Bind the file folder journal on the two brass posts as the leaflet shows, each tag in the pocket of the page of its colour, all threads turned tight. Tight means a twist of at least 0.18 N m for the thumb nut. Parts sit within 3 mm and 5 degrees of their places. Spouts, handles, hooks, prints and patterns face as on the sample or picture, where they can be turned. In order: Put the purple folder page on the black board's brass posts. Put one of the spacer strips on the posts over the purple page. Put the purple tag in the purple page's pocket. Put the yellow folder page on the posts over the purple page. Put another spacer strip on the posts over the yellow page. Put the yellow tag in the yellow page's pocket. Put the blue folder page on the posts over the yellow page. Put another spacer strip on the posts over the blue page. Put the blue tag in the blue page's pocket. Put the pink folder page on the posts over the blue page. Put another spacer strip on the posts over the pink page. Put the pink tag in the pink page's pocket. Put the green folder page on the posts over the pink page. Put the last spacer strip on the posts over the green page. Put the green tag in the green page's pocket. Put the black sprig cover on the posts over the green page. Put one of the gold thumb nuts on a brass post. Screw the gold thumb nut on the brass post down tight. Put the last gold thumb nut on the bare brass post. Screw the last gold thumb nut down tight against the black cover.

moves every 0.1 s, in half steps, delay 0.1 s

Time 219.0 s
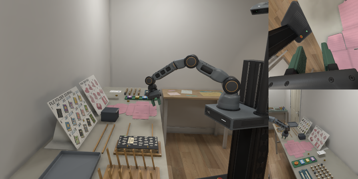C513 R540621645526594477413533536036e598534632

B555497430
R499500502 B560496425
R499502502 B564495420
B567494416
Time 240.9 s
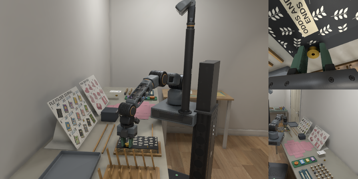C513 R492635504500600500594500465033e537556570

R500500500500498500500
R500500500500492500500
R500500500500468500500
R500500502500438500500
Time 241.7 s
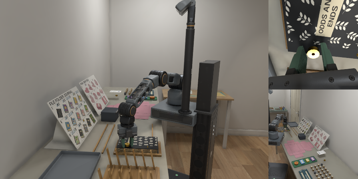C513 R492635504500600500589500545033e537556570

R500500500500390500500
R500500500500388500500
R500500500500390498500
R500498500500390498500
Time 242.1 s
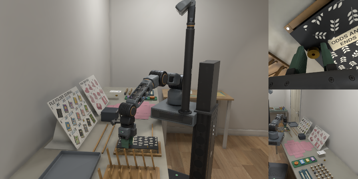C513 R492635504500600500528500596033e537556570

R500498500500390500500
R500500500500390500500
R500500500500390500500
R500500500501390498500
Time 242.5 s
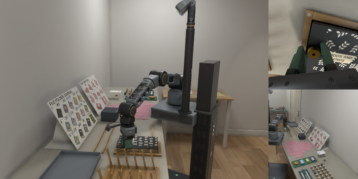C513 R492635504500600500449500586033e537556570

R500500502502390500500
R500500502500390500500
R500500500500388498500
R500500500500388498500
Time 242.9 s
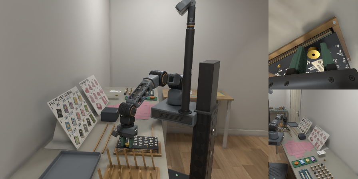C513 R492635504500600500402500522033e537556570

R500500500500390500500
R500498500500390500500
R500498500500388500500
R500500500500390498500
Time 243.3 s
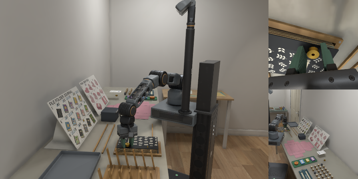C513 R492635504500600500417500444033e537556570

R500500502500390498500
R500500502500390500500
R500500500500388500500
R500500498500392500500
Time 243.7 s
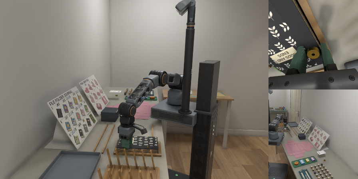C513 R492635504500600500484500401033e537556570

R500500500500402500500
R500500502500420500485
R500498500500452500500
R500500500500482500500
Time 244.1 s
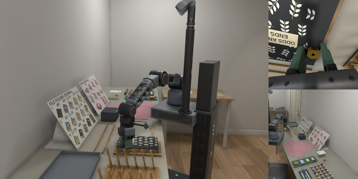C513 R492635504500600500541500409033e537556570

R500500500
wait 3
R500500500500500500492
hold
hold
R500500500500532500500
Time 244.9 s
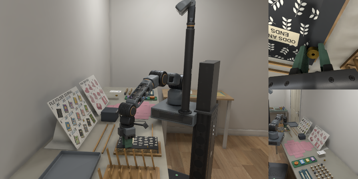C513 R492635504500600500542500409024e537556570

R500500500500566500500
R500500500500590500500
R500500500500598500500
R500500500500580500500
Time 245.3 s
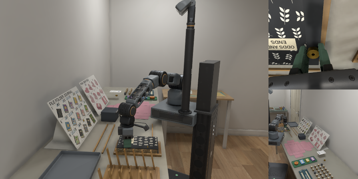C513 R492635504500600500493500400024e536556570

R500500500500554502500
R500500500500538502500
R500500500500536500500
R500500500500536500500
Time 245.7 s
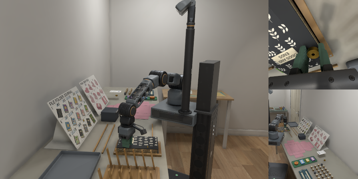C513 R492635504500600500454500411024e537556570

R500500500500542500500
R500500500500568500500
R500500500500588500500
R500500500500576502500
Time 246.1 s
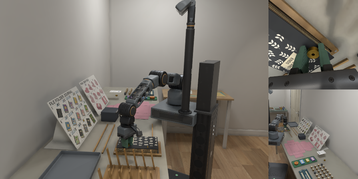C513 R492635504500600500422500438024e536556570

R500500500500554502500
R500500500500540500500
R500500500498536500500
R500500500498536500500
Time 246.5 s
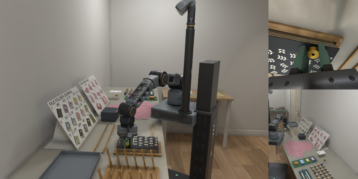C513 R492635504500600500404500473024e537556570

R500500500500542500500
R500500500500568500500
R500500500500594502500
R500500498500608502500
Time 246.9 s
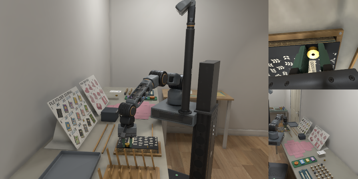C513 R492635504500600500401500515024e537556570

R500500498500606502500
R500500500500580500500
R500500500500554500500
R500500500500540502500
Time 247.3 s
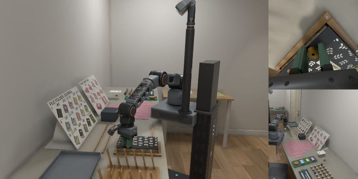C513 R492635504500600500431500573024e536556570

R500500500500536502500
R500500500500536500500
R500500500500542500500
R500500500500566502500
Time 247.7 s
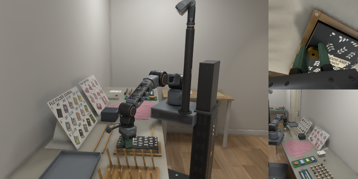C513 R492635504500600500455500589024e537556570

R500500500500594502500
R500500500500608502500
R500500500500606500500
R500500502500582500500
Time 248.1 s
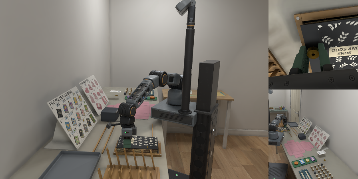C513 R492635504500600500521500598024e537556570

R500500502500552500500
R500500502500540502500
R500500500500538502500
R500500500500536500500
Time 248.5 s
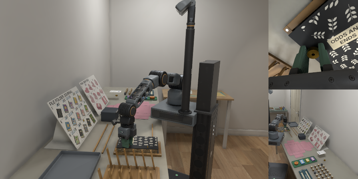C513 R492635504500600500558500581024e537556570

R500500500500540500500
R500500500500566500500
R500500500500594500500
R500500500500608502500
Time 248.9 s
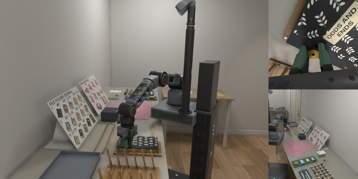C513 R492636504500600500586500551024e537556570

R500500500500604502500
R500500502500576502500
R500500502498546500500
R500500500500530500500
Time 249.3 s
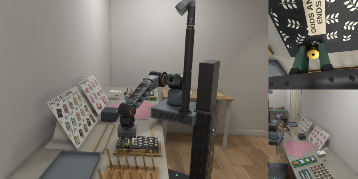C513 R492636504500600500599500489024e537556570

R500500500500526500500
R500500500500524500500
R500500500500522500510
R500500500500514500509
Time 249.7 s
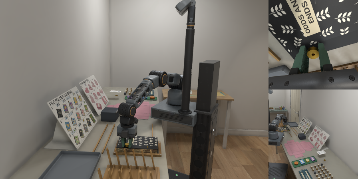C513 R492636504500600500595500470024e536556570

R500500500500498500500
R500500500500468500500
R500500500500436500500
R500500500500412500500
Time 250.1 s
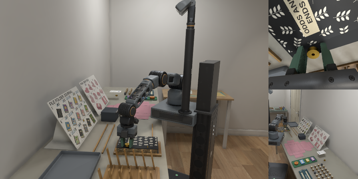C513 R492636504500600500598500482033e536556570

R500500500500398500500
R500500502500392500500
R500498502500390498500
R500498500500388498500
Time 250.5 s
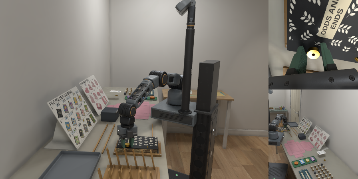C513 R492636504500600500584500554033e537556570

R500500500500388500500
R500500500500390500500
R500500500500390498500
R500500500500390498500
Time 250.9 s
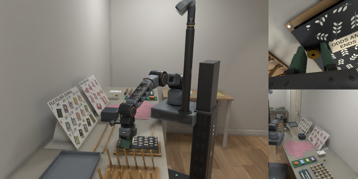C513 R492635504500600500518500598033e537556570

R500500500500390500500
R500498500500388500500
R500500500500388500500
R500500500500390500500
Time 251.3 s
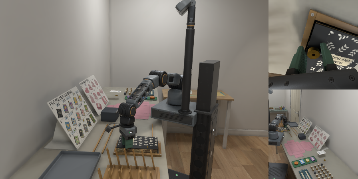C513 R492635504500600500440500580033e537556570

R500500502502390500500
R500498502502390500500
R500500500500390498500
R500500500500390498500
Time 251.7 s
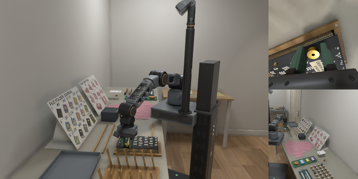C513 R492636504500600500401500512033e537556570

R500500500500390500500
R500500500500388500500
R500500500500390500500
R500500500500388498500
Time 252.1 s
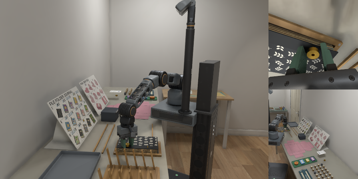C513 R492636504500600500424500436033e537556570

R500500500500390498500
R500500502500390500500
R500500502500392500500
R500498500500402500500
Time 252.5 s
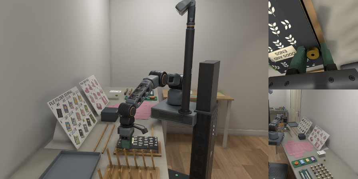C513 R492636504500600500484500401033e536556570

R500498500500420500485
R500500500500452500500
R500500500500482500500
R500500500
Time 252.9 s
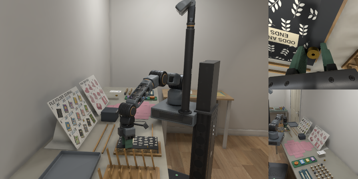C513 R492636504500600500542500409033e537556570

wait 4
R500500500500500500492
hold
hold
R500500500500532500500
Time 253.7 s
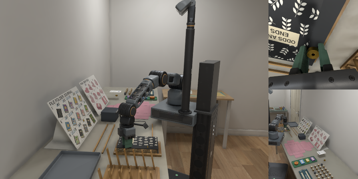C513 R492636504500600500542500409024e537556570

R500500500500566500500
R500500500500590500500
R500500500500604500500
R500500500500610502500
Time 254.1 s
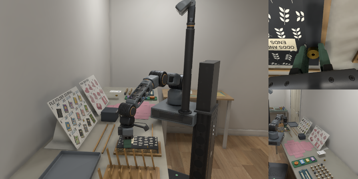C513 R492636504500600500492500400024e536556570

R500500500500610502500
R500500500500610502500
R500500500500608500500
R500500500500582500500
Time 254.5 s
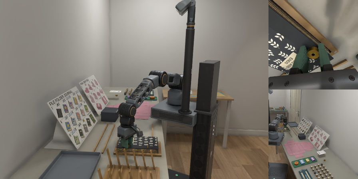C513 R492636504500600500422500437024e536556570

R500500500500554500500
R500500500500538500500
R500500500500536500500
R500500500500536502500
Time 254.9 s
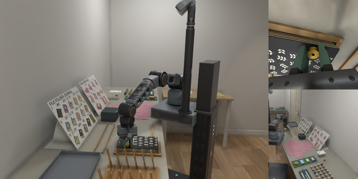C513 R492636504500600500404500473024e536556570

R500500500500542502500
R500500500498566500500
R500500500498594500500
R500500500500608502500
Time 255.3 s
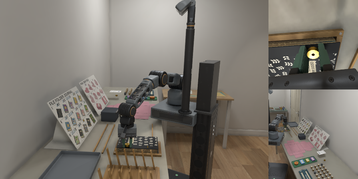C513 R492636504500600500401500515024e536556570

R500500500500610502500
R500500500500610502500
R500500500500606500500
R500500500500582500500
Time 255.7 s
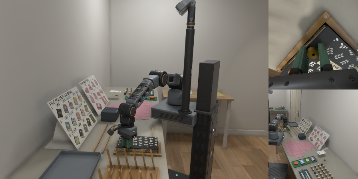C513 R492636504500600500442500582024e537556570

R500500500500554502500
R500500500500540502500
R500500500500538500500
R500500500500536500500
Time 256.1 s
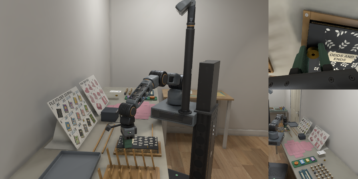C513 R492636504500600500480500598024e537556570

R500500500500542500500
R500500500500566500500
R500500500500594502500
R500500500500608502500
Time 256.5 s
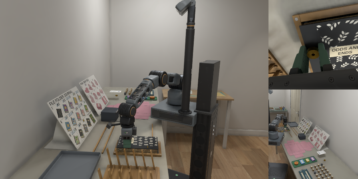C513 R492636504500600500513500599024e537556570

R500500500500606500500
R500500500500580500500
R500500500500554500500
R500500500500540500500
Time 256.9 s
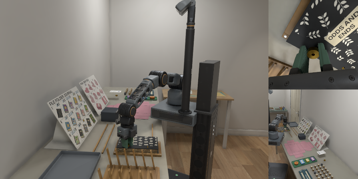C513 R492636504500600500578500563024e537556570

R500500500500536500500
R500500500500536502500
R500500500500540502500
R500500500500566500500
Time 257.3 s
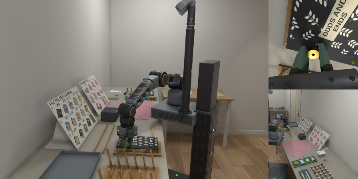C513 R492636504500600500592500539024e537556570

R500500500500592500500
R500500500500596500500
R500500500500580502510
R500500500500546502509
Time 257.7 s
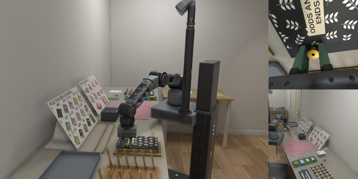C513 R492636504500600500598500478024e536557570

R500500502500510500500
R500500502500470500500
R500500500500436500500
R500500500500410500500
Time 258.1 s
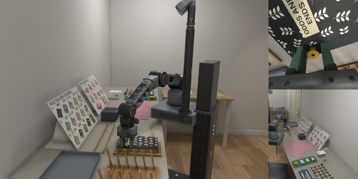C513 R492636504500600500598500481033e537556570

R500500500500396498500
R500498500500390498500
R500500500500390498500
R500500500500390500500
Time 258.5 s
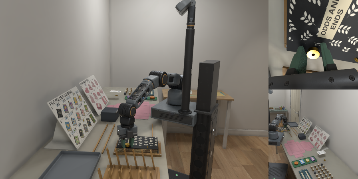C513 R492636504500600500589500545033e537556570

R500500502500390500500
R500500500500390498500
R500500500500390498500
R500500500500390500500
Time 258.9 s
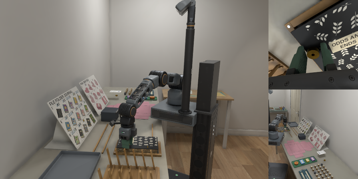C513 R492636504500600500518500598033e536556570

R500498500500390500500
R500500500500388500500
R500500500500390498500
R500500502500390498500
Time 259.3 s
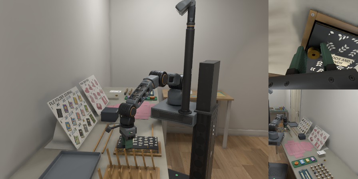C513 R492636504500600500440500580033e537556570

R500500502500390500500
R500500500500390500500
R500498500500390500500
R500500500500388500500
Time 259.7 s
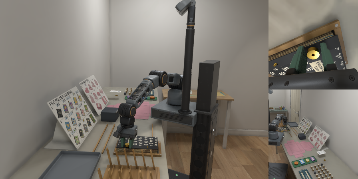C513 R492636504500600500401500512033e537556570

R500500500500388500500
R500500500502390500500
R500498500502390500500
R500500500500388498500
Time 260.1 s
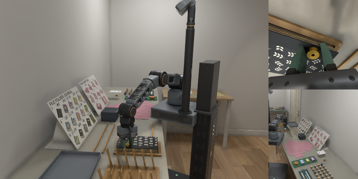C513 R492636504500600500423500436033e537556570

R500500500500388498500
R500500502500390500500
R500500502500392500500
R500498500500402500500
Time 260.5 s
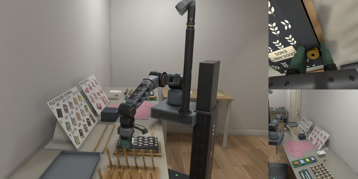C513 R492636504500600500494500400033e537556570

R500500500500420498479
R500500500500452498500
R500500500500482500500
hold
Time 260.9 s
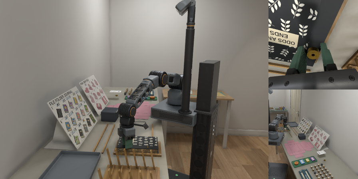C513 R492636504500600500542500409033e536556570

hold
hold
hold
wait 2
R500500502500530500500
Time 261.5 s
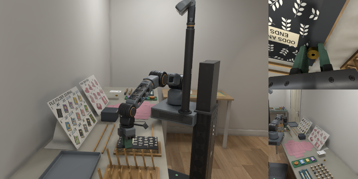C513 R492636504500600500542500409024e537556570

R500500502500564500500
R500500500500590500500
R500500500500602502500
R500500500500606502500
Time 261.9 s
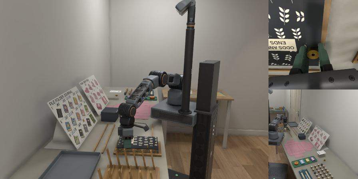C513 R492636504500600500493500400024e536556570

R500500500500608500500
R500500500500608500500
R500500500500608502500
R500500500500608502500
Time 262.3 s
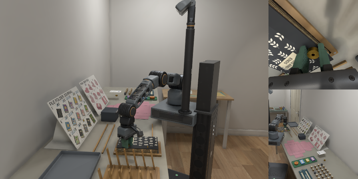C513 R492636504500600500424500435024e537556570

R500500500500608500500
R500500500500608500500
R500498500500610500500
R500498500500608502500
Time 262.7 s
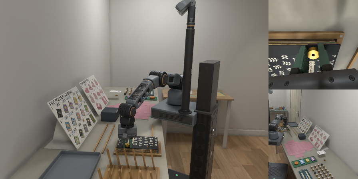C513 R492636504500600500400500509023e536557570

R500498500500610502500
R500498500500608502500
R500498500500608502500
R500498500500608502500
